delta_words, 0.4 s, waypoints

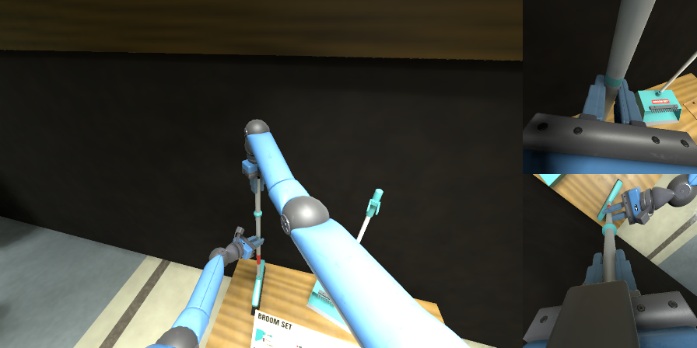R -15 471 594, 0 100 0, -83 0 -56, 18. L -11 777 596, 66 37 65, 70 0 -71, 18. Base. Head 0 34. Camera 1221, 0 57 82, 100 0 0

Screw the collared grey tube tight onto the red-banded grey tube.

R right 0 tipaway 0 open 38 L away 1 ccw 1 open 38 B500500500 E501500
